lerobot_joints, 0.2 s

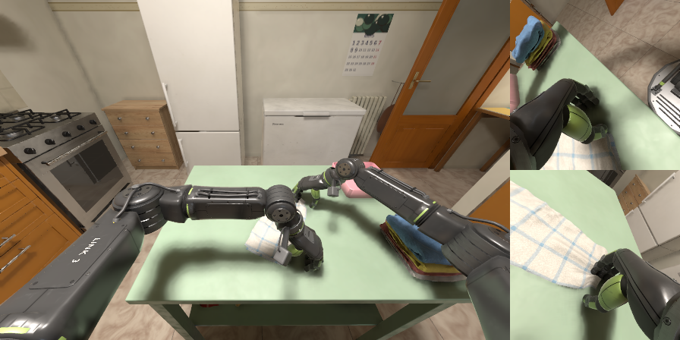R joints 71 41 -71 76 92 -59 -31, 586 -182 815, 2 0 -100, 53 85 1, 41, tips 15 19 125, 21 75 126, 4 74 125, -13 76 121, -28 78 109. L joints 81 9 -89 99 84 -65 -9, 347 -112 822, 3 18 -98, 15 97 18, 43, tips 15 -18 124, 21 -75 126, 4 -76 125, -13 -76 121, -28 -78 109. Torso joints 325. Base. Camera 110 1 1310, 81 2 -58, 2 -100 0
{"right_j1.pos": 70.6, "right_j2.pos": 41.2, "right_j3.pos": -70.6, "right_j4.pos": 75.7, "right_j5.pos": 91.7, "right_j6.pos": -58.8, "right_j7.pos": -31.0, "right_grip.pos": 43, "right_thumb_x.pos": 14.9, "right_thumb_y.pos": 18.8, "right_thumb_z.pos": 124.9, "right_index_x.pos": 21.0, "right_index_y.pos": 75.3, "right_index_z.pos": 125.5, "right_middle_x.pos": 4.0, "right_middle_y.pos": 74.2, "right_middle_z.pos": 125.4, "right_ring_x.pos": -12.6, "right_ring_y.pos": 75.9, "right_ring_z.pos": 121.4, "right_little_x.pos": -27.7, "right_little_y.pos": 77.5, "right_little_z.pos": 108.9, "left_j1.pos": 80.5, "left_j2.pos": 8.7, "left_j3.pos": -88.9, "left_j4.pos": 99.4, "left_j5.pos": 84.5, "left_j6.pos": -64.7, "left_j7.pos": -9.0, "left_grip.pos": 44, "left_thumb_x.pos": 15.2, "left_thumb_y.pos": -17.9, "left_thumb_z.pos": 124.4, "left_index_x.pos": 21.2, "left_index_y.pos": -75.2, "left_index_z.pos": 125.6, "left_middle_x.pos": 3.9, "left_middle_y.pos": -76.0, "left_middle_z.pos": 124.8, "left_ring_x.pos": -12.6, "left_ring_y.pos": -75.9, "left_ring_z.pos": 121.2, "left_little_x.pos": -27.8, "left_little_y.pos": -78.0, "left_little_z.pos": 109.4, "t1.pos": 324.8, "forward.pos": 0.0, "left.pos": 0.0, "turn_left.pos": 0.0}

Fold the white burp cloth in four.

{"right_j1.pos": 71.3, "right_j2.pos": 41.5, "right_j3.pos": -70.4, "right_j4.pos": 76.3, "right_j5.pos": 91.7, "right_j6.pos": -59.9, "right_j7.pos": -30.3, "right_grip.pos": 42, "right_thumb_x.pos": 14.9, "right_thumb_y.pos": 18.9, "right_thumb_z.pos": 124.9, "right_index_x.pos": 21.1, "right_index_y.pos": 74.2, "right_index_z.pos": 125.4, "right_middle_x.pos": 4.0, "right_middle_y.pos": 73.7, "right_middle_z.pos": 125.5, "right_ring_x.pos": -12.5, "right_ring_y.pos": 75.9, "right_ring_z.pos": 121.4, "right_little_x.pos": -28.0, "right_little_y.pos": 78.2, "right_little_z.pos": 109.1, "left_j1.pos": 81.3, "left_j2.pos": 7.9, "left_j3.pos": -88.1, "left_j4.pos": 99.4, "left_j5.pos": 85.0, "left_j6.pos": -65.4, "left_j7.pos": -8.2, "left_grip.pos": 44, "left_thumb_x.pos": 15.0, "left_thumb_y.pos": -17.7, "left_thumb_z.pos": 124.6, "left_index_x.pos": 21.4, "left_index_y.pos": -75.6, "left_index_z.pos": 125.9, "left_middle_x.pos": 4.0, "left_middle_y.pos": -75.9, "left_middle_z.pos": 124.8, "left_ring_x.pos": -12.6, "left_ring_y.pos": -76.0, "left_ring_z.pos": 121.1, "left_little_x.pos": -27.7, "left_little_y.pos": -78.3, "left_little_z.pos": 108.9, "t1.pos": 324.6, "forward.pos": 0.0, "left.pos": 0.1, "turn_left.pos": 0.0}
